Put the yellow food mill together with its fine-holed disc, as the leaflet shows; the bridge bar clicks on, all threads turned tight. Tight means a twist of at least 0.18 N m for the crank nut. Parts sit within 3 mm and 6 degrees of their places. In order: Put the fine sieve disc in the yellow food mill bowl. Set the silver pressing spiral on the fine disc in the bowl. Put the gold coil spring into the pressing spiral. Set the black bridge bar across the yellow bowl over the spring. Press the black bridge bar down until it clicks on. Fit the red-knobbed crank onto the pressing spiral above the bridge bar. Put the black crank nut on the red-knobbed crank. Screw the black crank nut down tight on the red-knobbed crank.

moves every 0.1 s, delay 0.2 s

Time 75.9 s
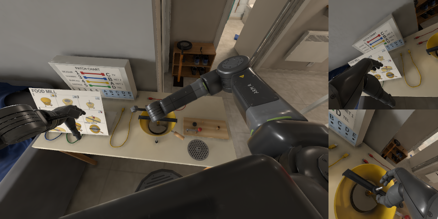C554 R490644343501600500510500599034t515522625i524571626m506571625r490540566l479539559e558562332 L411608308500600500528500404096t515512623i521394624m504394625r487393622l472396602e363554227 E484554

R502511499
hold
hold
hold
Rt500506500i500494500m500495500
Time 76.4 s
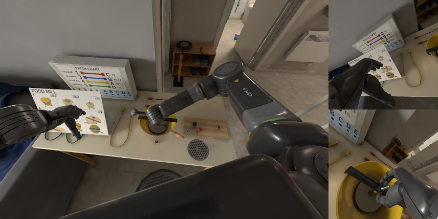C554 R489650343501600500510500599034t515522625i524571626m506571625r490540566l479539559e556567331 L411608308500600500528500404096t515512623i521394624m504394625r487393622l472396602e363554227 E484554

R501499500
Ri500494500m500495500
Rt500505500i500494500m500495500
Rt500505500i500494500m500495500
Rt500500499i500499500m500495500
Rt501504499i499497499m500498499r500500499
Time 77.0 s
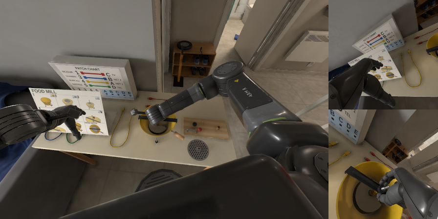C554 R489650343501600500510500599022t515528625i524565626m506565626r490540566l479539559e556567331 L411608308500600500528500404096t515512623i521394624m504394625r487393622l472396602e363554227 E484554

R501500499t501509497i499495498m500497498r500500497l500500498
Rt501511498
Rm500496498r500500497l501500497
Rt501510498i499495499r500500497
Rr500500497l501501497
Rr500500497
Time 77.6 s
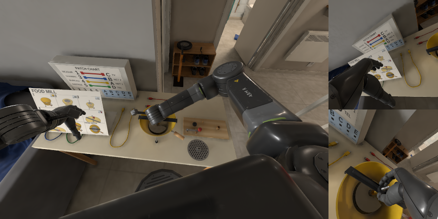C554 R489650343501600500510500599019t515529624i524563626m507564625r490540564l479539557e556567331 L411608308500600500528500404096t515512623i521394624m504394625r487393622l472396602e363554227 E484554

hold
R501499499r500501497l500500498
R501498499
R501497499
Ri499494498r500501498l500501498
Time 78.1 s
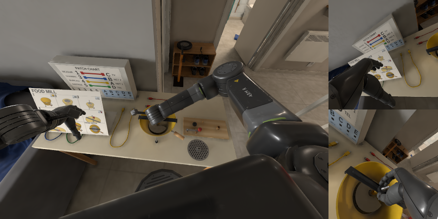C554 R489650343501600500510500599019t515529625i524564626m507564625r490540559l479540554e556567331 L411608308500600500528500404096t515512623i521394624m504394625r487393622l472396602e363554227 E484554

R501497499
hold
Rr499501499l500501499
hold
hold
R501498500500499500500t501504499i500497500m500499500
